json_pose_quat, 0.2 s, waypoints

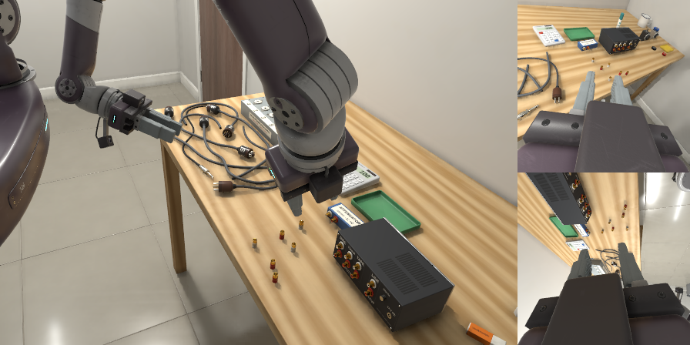R 511 -155 308, 28 39 -88, -95 -6 -32, 44. L 350 221 221, 84 -46 -30, -45 -89 8, 28. Camera 314 -551 637, 24 79 -56, 96 -26 5
{"right": {"position": [0.511, -0.155, 0.308], "rotation": [0.246, -0.726, 0.642, 0.028], "gripper": 0.044}, "left": {"position": [0.350, 0.221, 0.221], "rotation": [0.172, 0.790, -0.165, 0.566], "gripper": 0.028}}

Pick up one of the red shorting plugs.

{"right": {"position": [0.531, -0.174, 0.263], "rotation": [0.156, -0.798, 0.580, -0.051]}, "left": {"position": [0.387, 0.191, 0.195], "rotation": [0.151, 0.819, -0.153, 0.531]}}
